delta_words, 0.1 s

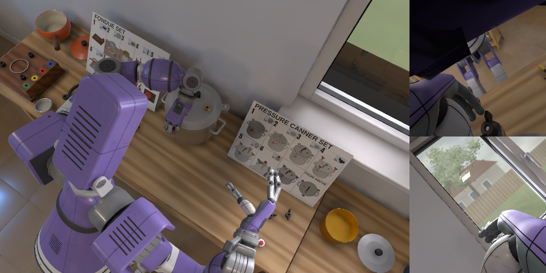R 161 823 283, -26 7 96, 92 -27 27, 96, tips 15 -12 123, 21 106 124, 4 106 125, -13 107 122. L -64 1134 608, 0 100 0, 53 0 85, 38, tips 16 -20 124, 24 -74 126, 6 -73 125, -10 -40 65. Base. Camera 1335, 4 90 44, 100 -5 0

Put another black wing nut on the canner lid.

R right 0 L left 1 up 36 tipaway 2 tipright 5 close 1t500500500i500500500m500499500r500500500 B500500500
